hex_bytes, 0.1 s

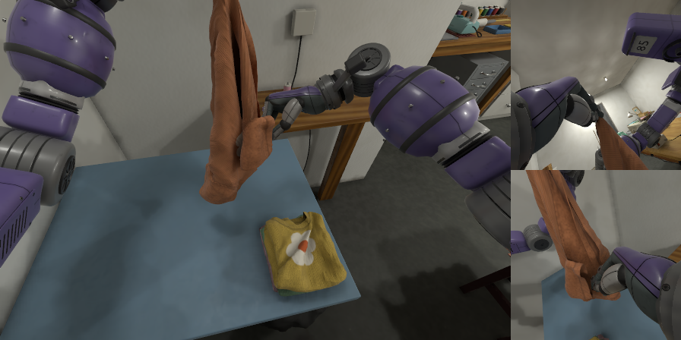R 17 292 338, -48 64 -60, -78 0 62, 0, tips 12 48 123, 21 45 124, 3 49 126, -13 47 122. L -46 43 343, 85 43 -31, -40 91 15, 0, tips 12 -48 122, 22 -47 125, 3 -48 126, -13 -47 122. Base. Head 8 48. Camera 544, 0 74 67, 100 0 0

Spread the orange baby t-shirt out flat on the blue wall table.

8098177D0800800800FFF7F87DF81A80080080080180E7FC800800800800800800800800800FFF800800800800800800800800800800800800800800800800800
